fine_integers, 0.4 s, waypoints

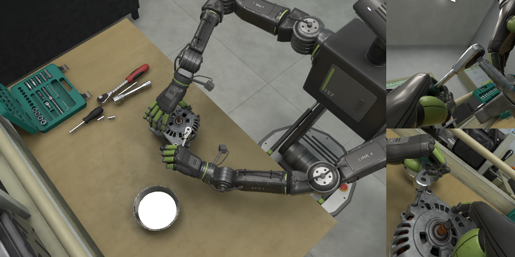R 505 -356 851, 11 11 -99, 99 9 12, 96, tips 22 -31 115, 28 106 123, -2 110 124, -24 113 116, -39 123 84. L 626 -267 888, 54 -77 -35, -15 32 -94, 0, tips 24 -67 106, 21 -45 62, 6 -40 64, -10 -36 57, -18 -34 49. Camera 855 181 1968, -30 -37 -88, -76 65 -1
50543,-35581,85052,20947,23169,2487,9600,2188,-3052,11453,2804,10563,12346,-170,10959,12362,-2364,11300,11624,-3879,12339,8430,62627,-26699,88775,-6254,22183,-15152,0,2441,-6704,10590,2112,-4537,6216,564,-4022,6376,-981,-3604,5744,-1762,-3363,4920

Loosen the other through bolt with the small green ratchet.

50429,-35666,84630,21000,23219,2471,9600,1680,-1049,12347,3095,9123,12657,-7,9697,12533,-2605,9961,11964,-3880,12327,8444,62633,-26751,88291,-6239,22649,-14499,0,2579,-8397,9049,2018,-4037,6105,567,-4029,6376,-1137,-3886,5418,-1596,-3641,4921
